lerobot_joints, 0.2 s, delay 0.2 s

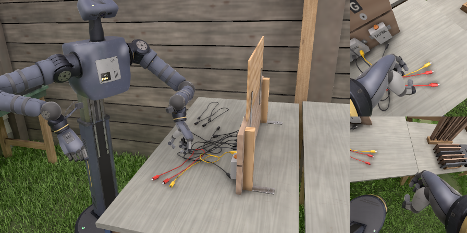R joints -32 84 17 125 76 -56 48, 386 -328 192, -26 33 -91, 95 -8 -30, 13, tips 18 27 106, 17 67 108, 6 43 74, -10 40 66, -21 39 60. L joints 46 27 -59 97 40 -78 83, 541 43 118, -20 -44 -87, -90 -28 35, 17, tips 17 -23 107, 17 -67 108, 6 -43 74, -10 -40 65, -21 -39 59. Torso joints 784. Base. Camera 1512 -835 828, -69 62 -38, 68 73 -5
{"right_j1.pos": -31.9, "right_j2.pos": 84.4, "right_j3.pos": 16.9, "right_j4.pos": 125.5, "right_j5.pos": 75.6, "right_j6.pos": -55.6, "right_j7.pos": 48.1, "right_grip.pos": 14, "right_thumb_x.pos": 17.7, "right_thumb_y.pos": 26.9, "right_thumb_z.pos": 106.2, "right_index_x.pos": 17.2, "right_index_y.pos": 67.4, "right_index_z.pos": 107.7, "right_middle_x.pos": 6.0, "right_middle_y.pos": 43.3, "right_middle_z.pos": 74.2, "right_ring_x.pos": -10.1, "right_ring_y.pos": 40.3, "right_ring_z.pos": 65.7, "right_little_x.pos": -21.5, "right_little_y.pos": 39.2, "right_little_z.pos": 59.7, "left_j1.pos": 45.6, "left_j2.pos": 26.7, "left_j3.pos": -59.0, "left_j4.pos": 96.6, "left_j5.pos": 39.6, "left_j6.pos": -78.0, "left_j7.pos": 83.4, "left_grip.pos": 17, "left_thumb_x.pos": 17.0, "left_thumb_y.pos": -23.3, "left_thumb_z.pos": 106.7, "left_index_x.pos": 17.2, "left_index_y.pos": -66.9, "left_index_z.pos": 107.6, "left_middle_x.pos": 6.2, "left_middle_y.pos": -43.0, "left_middle_z.pos": 74.2, "left_ring_x.pos": -9.6, "left_ring_y.pos": -39.9, "left_ring_z.pos": 65.5, "left_little_x.pos": -21.4, "left_little_y.pos": -39.4, "left_little_z.pos": 59.1, "t1.pos": 783.5, "forward.pos": 0.0, "left.pos": 0.0, "turn_left.pos": 0.0}

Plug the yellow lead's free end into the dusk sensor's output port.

{"right_j1.pos": -31.9, "right_j2.pos": 84.3, "right_j3.pos": 17.0, "right_j4.pos": 125.5, "right_j5.pos": 75.6, "right_j6.pos": -55.7, "right_j7.pos": 48.1, "right_grip.pos": 14, "right_thumb_x.pos": 17.6, "right_thumb_y.pos": 27.1, "right_thumb_z.pos": 106.2, "right_index_x.pos": 17.4, "right_index_y.pos": 67.4, "right_index_z.pos": 107.9, "right_middle_x.pos": 5.7, "right_middle_y.pos": 43.7, "right_middle_z.pos": 74.4, "right_ring_x.pos": -10.2, "right_ring_y.pos": 40.6, "right_ring_z.pos": 65.9, "right_little_x.pos": -21.2, "right_little_y.pos": 39.3, "right_little_z.pos": 59.7, "left_j1.pos": 37.7, "left_j2.pos": 16.8, "left_j3.pos": -65.6, "left_j4.pos": 86.2, "left_j5.pos": 6.8, "left_j6.pos": -62.9, "left_j7.pos": 101.8, "left_grip.pos": 13, "left_thumb_x.pos": 17.5, "left_thumb_y.pos": -26.6, "left_thumb_z.pos": 106.5, "left_index_x.pos": 17.3, "left_index_y.pos": -66.8, "left_index_z.pos": 107.6, "left_middle_x.pos": 6.3, "left_middle_y.pos": -43.9, "left_middle_z.pos": 74.9, "left_ring_x.pos": -10.6, "left_ring_y.pos": -39.9, "left_ring_z.pos": 66.0, "left_little_x.pos": -21.4, "left_little_y.pos": -39.4, "left_little_z.pos": 60.2, "t1.pos": 783.2, "forward.pos": 0.0, "left.pos": 0.0, "turn_left.pos": 0.0}
